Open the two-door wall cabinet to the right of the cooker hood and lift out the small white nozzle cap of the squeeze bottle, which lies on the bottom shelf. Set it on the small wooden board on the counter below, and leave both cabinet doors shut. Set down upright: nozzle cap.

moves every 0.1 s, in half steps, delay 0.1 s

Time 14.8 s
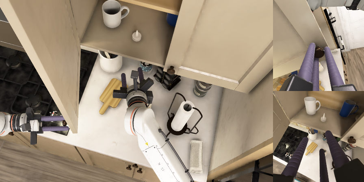C567 R507752373493550586561434543058e559752237 L449767332600500505504525403032e295771291

hold
R502500504498500498500
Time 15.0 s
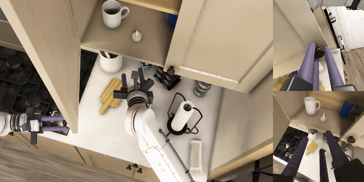C567 R507752373493550586561434543058e559752237 L449767332600500505504525403032e295771291

R501504516499502494500
R499508534497502488500
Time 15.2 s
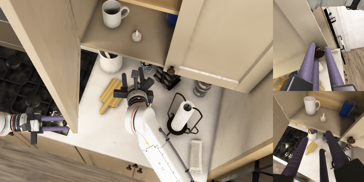C567 R508753374494551586560433544058e558752238 L449767332600500505505525403032e295771291

R500510550496502482500
R500516568492504475500
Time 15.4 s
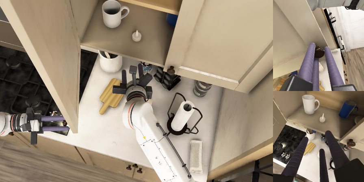C567 R508754379497552585557431545058e556750241 L449767332600500505505525403032e295771291

R501520582491504471500
R500520592491504469500
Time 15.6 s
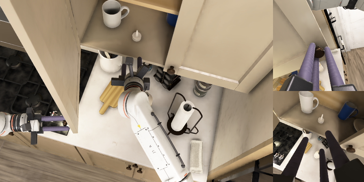C567 R508756388504556583550427547058e550747248 L449767332600500505505525403032e295771291

R502520593491504467500
R502520591491504467500
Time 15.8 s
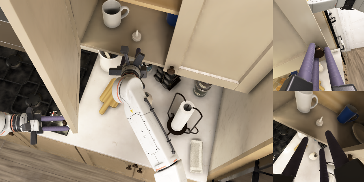C567 R508759399511558580542424549058e542744257 L449767332600500505504525403032e295771291

R502516587493504469500
R503514575494504473500
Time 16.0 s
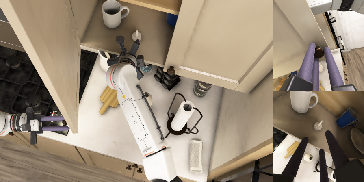C567 R508761409520560578533421552058e532743266 L449767332600500505504525403032e295771291

R503510556496504480500
R503506536497502486500
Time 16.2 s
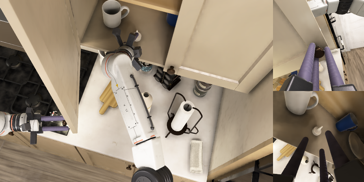C567 R508763418526560576526420554058e523745275 L449767332600501504504525403032e295771291

R504502520501502490500
R505498507
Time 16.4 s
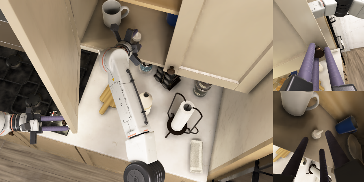C567 R508764422529560575523420555058e517747280 L449767332600501504504525403032e295771291

R504498498
R502498496500500500500
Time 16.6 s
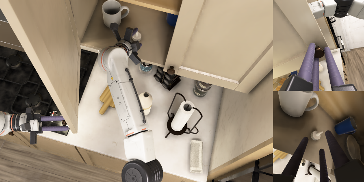C567 R508764422530559575522419554058e515747281 L449767332600501504504525403032e295771291

hold
hold
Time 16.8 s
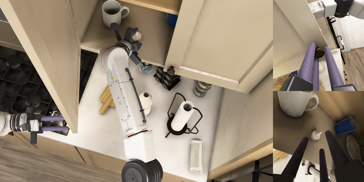C567 R509764423530559575522419555058e515747281 L449767332600501505504525403032e295771291

R502502500
R507506509
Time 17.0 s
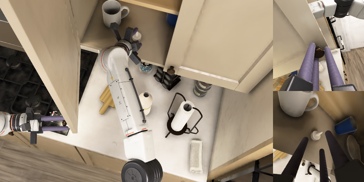C567 R508764423530559575522419555058e515748281 L449767332600501504504525403032e295771291

R512514521
R513520531
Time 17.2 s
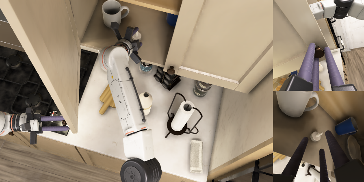C567 R509766425530559575522419555058e514749283 L449767332600501504504525403032e295771291

R513522531
R514518527
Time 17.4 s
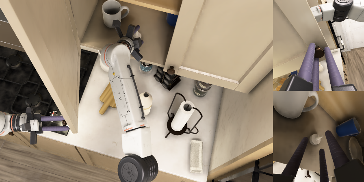C567 R510769429530559575522419555058e512752286 L449767332600501505504525403032e295771291

R512514521
R509512515
